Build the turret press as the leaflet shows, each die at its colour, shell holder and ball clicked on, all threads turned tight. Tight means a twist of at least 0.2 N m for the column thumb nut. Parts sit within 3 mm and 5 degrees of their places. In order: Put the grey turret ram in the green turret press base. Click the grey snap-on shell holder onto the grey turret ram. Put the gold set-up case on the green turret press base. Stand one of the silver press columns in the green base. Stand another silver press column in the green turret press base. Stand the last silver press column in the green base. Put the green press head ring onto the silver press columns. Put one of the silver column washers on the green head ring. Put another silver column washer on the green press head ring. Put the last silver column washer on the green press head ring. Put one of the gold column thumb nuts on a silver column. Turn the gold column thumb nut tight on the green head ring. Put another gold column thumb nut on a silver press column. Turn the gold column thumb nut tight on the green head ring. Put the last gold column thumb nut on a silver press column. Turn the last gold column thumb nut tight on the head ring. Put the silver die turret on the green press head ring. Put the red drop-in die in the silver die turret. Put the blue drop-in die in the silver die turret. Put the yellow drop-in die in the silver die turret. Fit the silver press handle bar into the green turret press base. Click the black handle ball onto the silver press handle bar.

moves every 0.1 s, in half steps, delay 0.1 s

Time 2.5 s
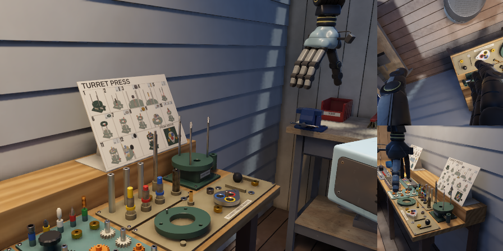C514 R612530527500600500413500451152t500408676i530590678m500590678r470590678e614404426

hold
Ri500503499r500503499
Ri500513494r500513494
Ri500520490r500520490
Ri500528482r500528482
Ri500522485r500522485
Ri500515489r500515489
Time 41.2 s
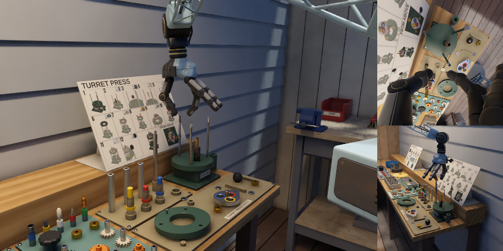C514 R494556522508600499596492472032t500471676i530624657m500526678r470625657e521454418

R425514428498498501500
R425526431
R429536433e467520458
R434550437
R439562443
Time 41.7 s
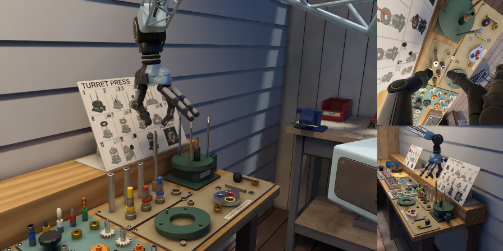C514 R474562503508600498596492474032t500471676i530624657m500526678r470625657e513455405

R454570457
R468572469
R481564481
R491548491
R499532498
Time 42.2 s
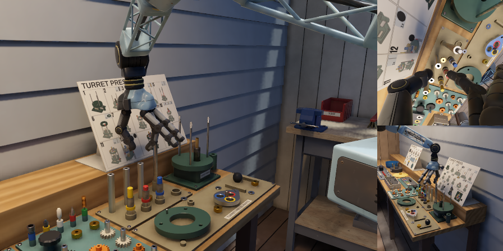C514 R464580494508600498596492474032t500471676i530624657m500526678r470625657e506465401

R502518499
R500510500
R500508500
hold
R503502500
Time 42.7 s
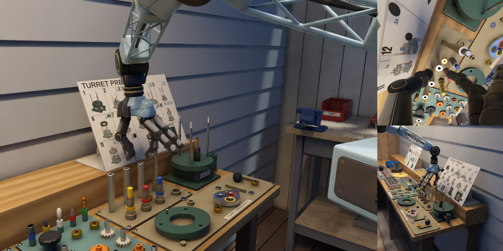C514 R464585494508600498596492474032t500471676i530624657m500526678r470625657e506467401

hold
R500500500
hold
hold
R500520500
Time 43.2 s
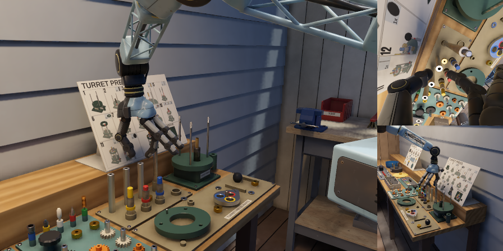C514 R464585494508600498596492474032t500471676i530624657m500526678r470625657e506468402

R500538500498500501500
R500546500e492530506
R501536502
R502524499
R500512500
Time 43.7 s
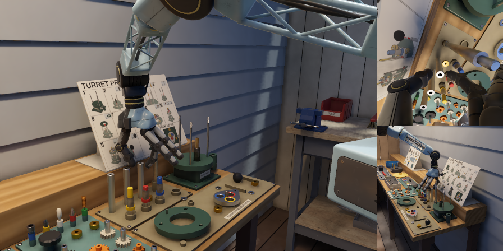C514 R464594494507600497596492474032t500471676i530624657m500526678r470625657e504473403

hold
hold
hold
Rt500503500m500497500
R501500502t500505500m500496500
Rm500496500
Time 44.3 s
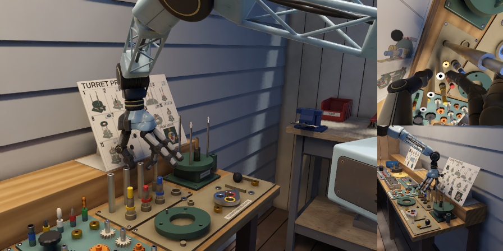C514 R464595494507600498596493474032t500471676i530624657m500526678r470625657e504474403

Rt500505500m500496500
Rt500505500m500496500
Rt500505500m500496500
Rt500505500m500496500
Rt500505500m500496500
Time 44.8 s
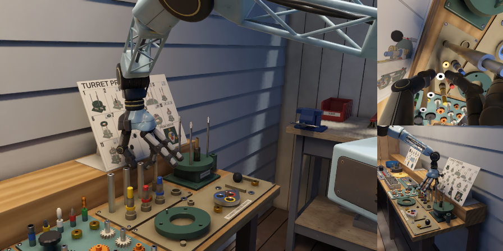C514 R464595494507600498596493474018t500478676i530624657m500520678r470625657e504474403

Rt500501500m500499500
Rt500508497i500497502m500487495r500497503
Rt500516493i500494505m500474488r500493506
Rt500521490i500493506m500467483
R500488500t500521490i500492506r500492506
R500470500t500522490i500492506m500468484r500492506
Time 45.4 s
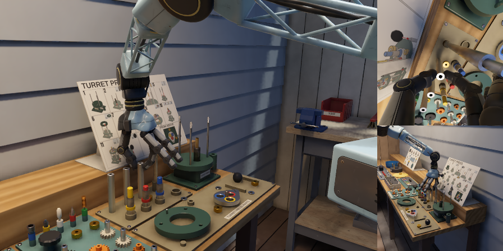C514 R464595494507600498596493474012t500481675i530620661m500517677r470619662e504474403

R500446500i500492506r500492506
R502422499i500492505r500492505
R502404499i500492505r500492505
R500392500i500492505r500492505
R500388503i500492505r500492505e516452488
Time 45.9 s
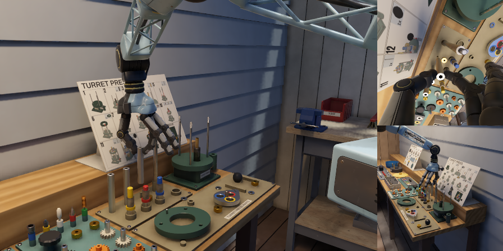C514 R464579494507600498596493474012t500482675i530607670m500517677r470608670e507464401

R503388508i500492504r500493504
R508390514499498498500
R516392528
R523400542i500497501r500498501
R530410555499498498500
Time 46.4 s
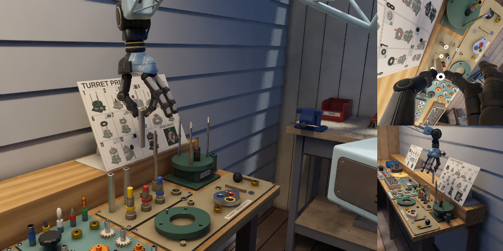C514 R465549497507600498596493474012t500482675i530597675m500517677r470599675e512451400

R535424568
R542438581500496500500e528506562
R548452589e529516570
R551466594500496500500e535522578
R552478598e541530587
